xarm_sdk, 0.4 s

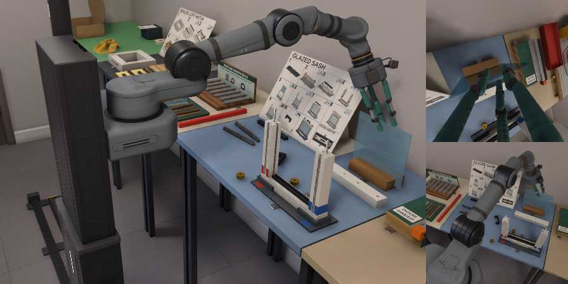R 790 -208 194, 23 -41 -88, 40 -78 47, 34. Base. Camera -298 -1046 769, 44 77 -45, 87 -49 1
arm.set_servo_cartesian([789.8, -207.6, 193.6, 151.7, -0.7, 27.6])
arm.set_gripper_position(227)
base.move(0.0, 0.0, 0.0)

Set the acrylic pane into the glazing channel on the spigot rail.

arm.set_servo_cartesian([790.2, -208.0, 193.6, 151.7, -0.7, 27.7])
arm.set_gripper_position(0)
base.move(0.0, 0.1, 0.0)
